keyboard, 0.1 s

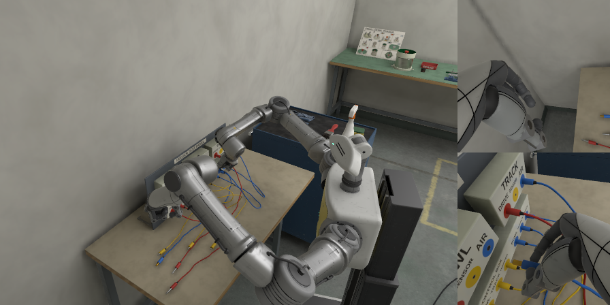R -46 971 1345, -60 80 6, 52 33 79, 2, tips 17 37 122, 19 62 124, 7 49 68, -11 46 60. L -183 709 744, -1 98 18, 100 0 5, 10, tips 17 -32 122, 18 -70 124, 7 -47 80, -11 -43 71. Base. Camera 1171, 0 54 84, 100 -1 0

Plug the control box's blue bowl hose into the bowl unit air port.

R> a7 f1 w8 e1 x2 thumb 0 2 0 L> x1
